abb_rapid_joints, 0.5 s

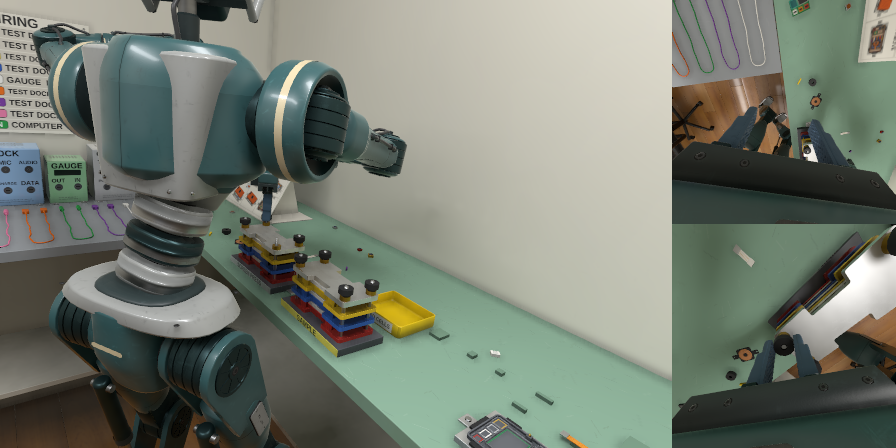R joints 77 8 -88 97 -103 91 150, 382 46 947, 0 0 -100, -88 -48 0, 27. L joints 123 66 -108 112 107 -97 -96, 400 308 1128, 1 1 -100, 64 -77 0, 72. Torso joints 443. Base. Camera -552 -512 1269, 89 35 -29, 39 -91 11
T_ROB_R: MoveAbsJ [77.3,8.3,-87.9,96.7,-102.6,91.5,149.5], vmax, fine, tool0;
T_ROB_R: g_MoveTo 26.6;
T_ROB_L: MoveAbsJ [123.4,65.7,-107.8,111.7,106.6,-96.9,-95.6], vmax, fine, tool0;
T_ROB_L: g_MoveTo 72.5;
Set_torso [443.2];
Set_base [0.0,0.0,0.0];

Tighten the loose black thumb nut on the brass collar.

T_ROB_R: MoveAbsJ [76.3,8.2,-86.9,96.7,-103.5,92.5,165.7], vmax, fine, tool0;
T_ROB_R: g_MoveTo 0.0;
Set_base [0.0,-0.1,0.0];
